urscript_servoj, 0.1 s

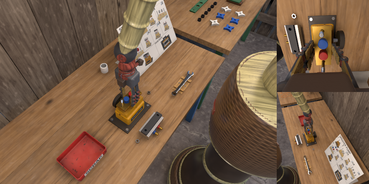R joints 1 36 41 86 1 18 -72, 558 -6 139, 0 0 -100, 94 -33 -1, 51. Torso joints 454. Camera 354 503 902, 18 -58 -80, -96 -29 0
servoj([0.0147, 0.6206, 0.7107, 1.4997, 0.0125, 0.3095, -1.2602])
rq_move(156)
set_torso([0.454])

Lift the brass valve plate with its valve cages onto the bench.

servoj([0.0147, 0.5616, 0.7000, 1.5366, 0.0114, 0.3391, -1.2594])
rq_move(174)
